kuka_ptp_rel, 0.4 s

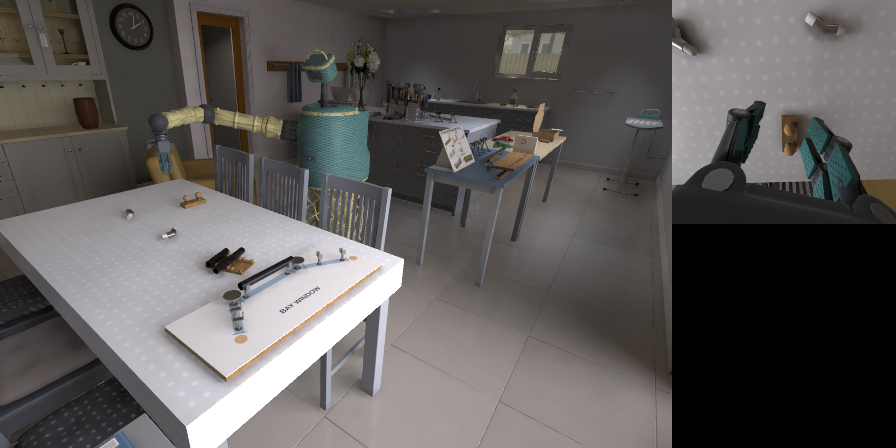R joints 114 63 69 87 101 91 53, 777 -512 971, 0 1 -100, -51 -86 -1, 58. Torso joints 538. Base. Camera 1999 1068 1483, -82 -41 -40, -46 89 2

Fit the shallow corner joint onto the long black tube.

PTP_REL {A1 -3.66, A2 -3.13, A3 -0.95, A4 -10.13, A5 -0.10, A6 -2.94, A7 20.56}
